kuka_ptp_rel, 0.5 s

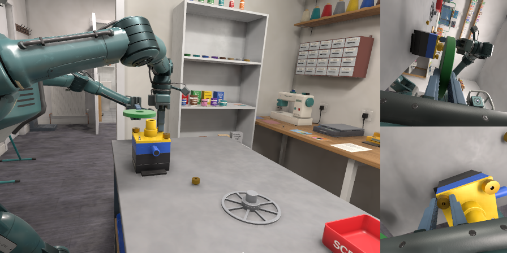R joints 108 -1 -110 64 -65 81 76, 509 46 128, 0 0 -100, -27 -96 0, 24. L joints 85 49 -120 44 16 106 154, 504 303 140, -15 -99 1, 1 1 100, 16. Torso joints 365. Base. Camera 203 -714 323, 48 85 -22, 88 -48 6

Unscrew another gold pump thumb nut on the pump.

R: PTP_REL {A1 -3.15, A2 0.56, A3 4.88, A4 -0.29, A5 -5.44, A6 3.16, A7 -63.02}
R: GRIP(0.1)
L: PTP_REL {A1 -0.37, A2 -0.21, A3 0.02, A4 -0.41, A5 0.06, A6 0.17, A7 -0.22}
L: GRIP(13.5)
SET_torso({t1 2.2})
